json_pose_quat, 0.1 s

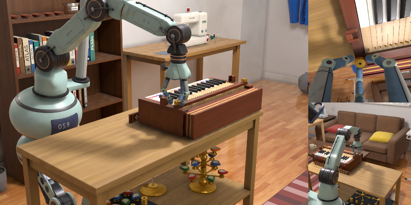R 582 138 139, -1 0 -100, 67 74 -1, 34, tips 0 -25 146, 22 12 146, -22 12 146. Base. Camera 1548 -1009 602, -66 69 -30, 73 69 -1
{"arm": {"position": [0.582, 0.138, 0.139], "rotation": [0.003, -0.362, -0.932, 0.002], "gripper": 0.034, "thumb": [0.000, -0.025, 0.146], "index": [0.022, 0.012, 0.146], "middle": [-0.022, 0.012, 0.146]}, "base": [0.000, 0.000, 0.000]}

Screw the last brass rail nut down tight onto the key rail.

{"arm": {"position": [0.582, 0.139, 0.139], "rotation": [0.003, -0.108, -0.994, -0.002], "thumb": [0.000, -0.024, 0.146]}}
